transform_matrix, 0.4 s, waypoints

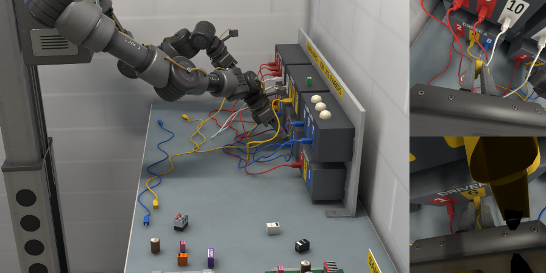R 692 14 56, 58 -3 -81, -5 -100 -1, 13. L 587 227 182, 64 10 -76, 15 -99 0, 13. Base. Camera 325 -1671 813, 6 91 -41, 100 -8 -2
right matrix: 0.813 -0.052 0.581 0.692 -0.046 -0.999 -0.025 0.014 0.581 -0.006 -0.814 0.056; gripper: 0.013
left matrix: 0.754 0.154 0.638 0.587 0.116 -0.988 0.102 0.227 0.647 -0.003 -0.763 0.182; gripper: 0.013
base: 0.000 0.000 0.000

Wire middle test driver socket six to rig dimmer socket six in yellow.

right matrix: 0.800 -0.053 0.598 0.694 -0.049 -0.999 -0.022 0.014 0.598 -0.012 -0.802 0.055; gripper: 0.037
left matrix: 0.756 0.154 0.636 0.591 0.116 -0.988 0.102 0.227 0.644 -0.004 -0.765 0.180; gripper: 0.000
base: 0.001 0.000 0.000
